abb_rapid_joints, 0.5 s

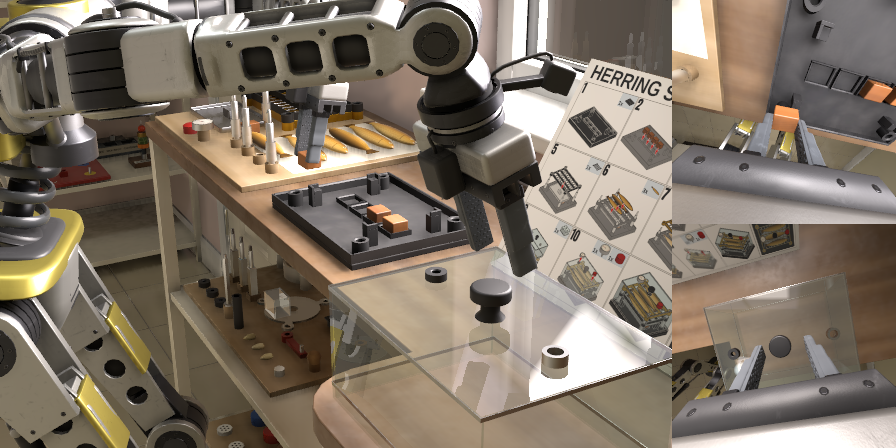R joints 115 58 -114 44 -68 84 -39, 536 -537 203, 28 12 -95, 39 -92 0, 55. L joints 86 40 -84 108 -80 94 93, 375 123 93, -20 -8 -98, 41 -91 0, 31. Torso joints 400. Base. Camera 365 -1313 539, 3 93 -37, 100 -5 -3
T_ROB_R: MoveAbsJ [115.3,58.2,-114.4,44.4,-67.9,83.7,-38.9], vmax, fine, tool0;
T_ROB_R: g_MoveTo 54.8;
T_ROB_L: MoveAbsJ [85.8,40.1,-84.2,108.2,-79.7,93.6,92.9], vmax, fine, tool0;
T_ROB_L: g_MoveTo 30.8;
Set_torso [400.0];
Set_base [0.0,0.0,0.0];

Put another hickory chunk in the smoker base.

T_ROB_R: MoveAbsJ [115.3,58.4,-114.4,44.6,-67.9,83.7,-38.8], vmax, fine, tool0;
T_ROB_L: MoveAbsJ [84.5,23.3,-87.0,83.5,-83.1,91.4,83.5], vmax, fine, tool0;
T_ROB_L: g_MoveTo 20.8;
Set_torso [400.8];
Set_base [-0.1,0.0,0.0];
